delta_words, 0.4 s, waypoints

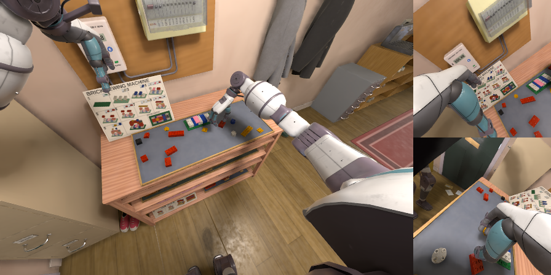R 79 635 632, 0 100 0, -90 0 -43, 42, tips 21 26 153, 34 88 154, 9 89 154. L -324 247 456, 0 100 0, 33 0 -94, 119, tips 22 14 152, 30 -130 154, 6 -130 154. Camera 1496, 0 78 62, 100 0 0

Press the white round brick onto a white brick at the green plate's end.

R right 82 down 16 near 39 ccw 1 open 1t500500501i500501500m500500501 L right 0 tipaway 0
